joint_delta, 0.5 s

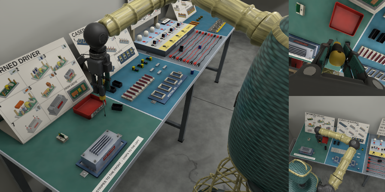R joints 104 21 74 100 -79 -77 -108, 707 71 164, 0 1 -100, 7 -100 -1, 31. Torso joints 636. Base. Camera 197 647 726, 37 -69 -62, -87 -49 3

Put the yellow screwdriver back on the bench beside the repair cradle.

R503518491593480521585495 T498 B500500500
